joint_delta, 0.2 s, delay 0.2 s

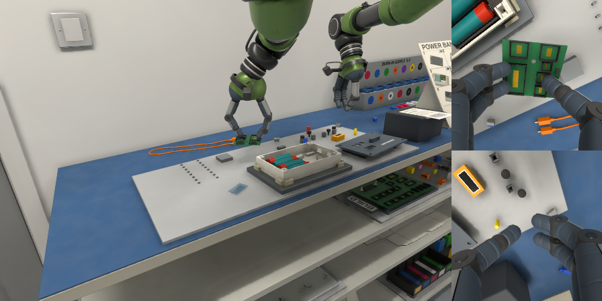R joints 18 16 66 0 -113 2, 505 -359 101, 15 -6 -99, 93 -33 16, 12, tips 0 -15 145, 12 14 146, -12 14 146. L joints -36 10 72 -40 -82 -85, 481 15 92, 2 -2 -100, 61 79 0, 34, tips 0 25 145, 12 -25 147, -12 -25 147. Torso joints 841. Base. Camera -102 370 308, 84 -41 -36, -46 -89 -7

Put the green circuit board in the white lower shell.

R558526452739569873501t500499500i500500500m500500500 L457547442619267907485t500490497i500509498m500509498 B500500500
